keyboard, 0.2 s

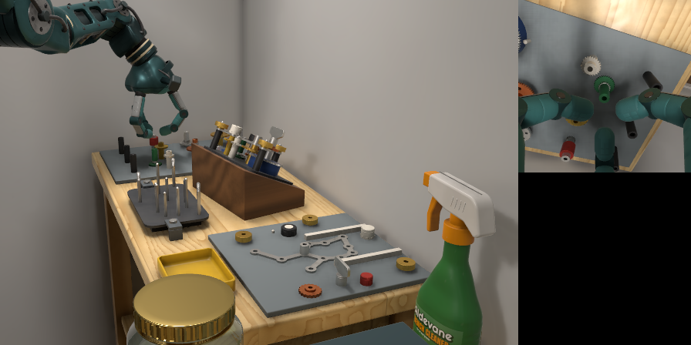R -211 308 1128, 0 100 0, -99 0 -17, 23, tips 0 -20 137, 17 10 136, -17 10 136. Base. Camera 379, 0 32 95, 100 -1 0

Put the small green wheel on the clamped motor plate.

-
